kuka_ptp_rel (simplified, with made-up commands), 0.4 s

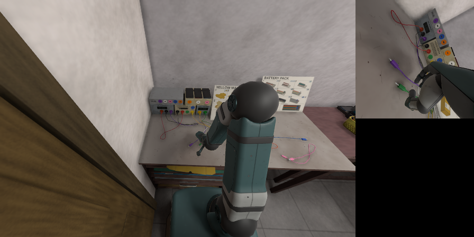R joints -4 26 144 -33 -31, 471 24 38, 18 -29 -94, 88 47 2, 11, tips 18 29 106, 18 66 108, 6 44 74. Torso joints 625. Base. Camera 19 176 757, 68 3 -74, 4 -100 0

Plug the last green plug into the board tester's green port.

PTP_REL {A1 0.15, A2 5.06, A3 -1.56, A4 -3.07, A5 0.19}
GRIP(11.1)
